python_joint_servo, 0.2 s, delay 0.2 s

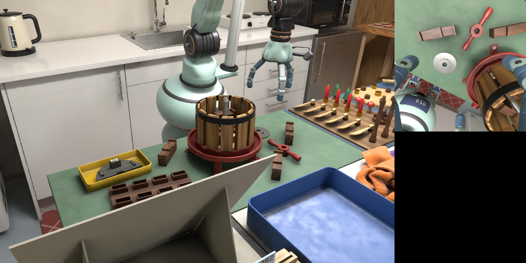R joints 3 7 105 -2 59 86, 422 -32 197, -1 -4 -100, 4 -100 4, 131, tips 0 -73 146, 64 37 147, -64 37 146. Torso joints 243. Base. Camera 1138 -778 576, -74 48 -47, 54 84 -1
arm.servo_j([0.050, 0.126, 1.828, -0.043, 1.034, 1.506])
arm.gripper.move(0.131)
arm.move_thumb(0.000, -0.073, 0.146)
arm.move_index(0.064, 0.037, 0.147)
arm.move_middle(-0.064, 0.037, 0.146)
torso.move(0.243)
base.move(0.000, 0.000, 0.000)

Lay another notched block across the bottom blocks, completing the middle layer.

arm.servo_j([-0.129, 0.305, 1.754, -0.064, 0.962, 2.411])
arm.move_index(0.064, 0.037, 0.146)
